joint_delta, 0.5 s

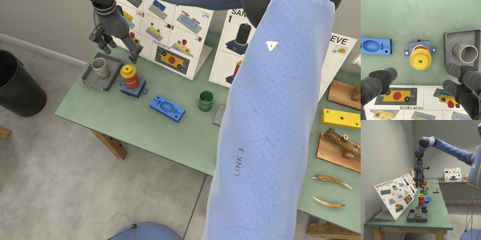R joints 118 4 -112 89 -71 28 104, 765 148 229, 0 1 -100, 33 94 1, 74, tips 0 -49 177, 15 47 178, -15 47 178. Torso joints 627. Base. Camera 285 -169 901, 38 10 -92, 21 -98 -2

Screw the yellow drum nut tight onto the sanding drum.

R534492475498523538505501t500500500i500501500m500500500 B500500500
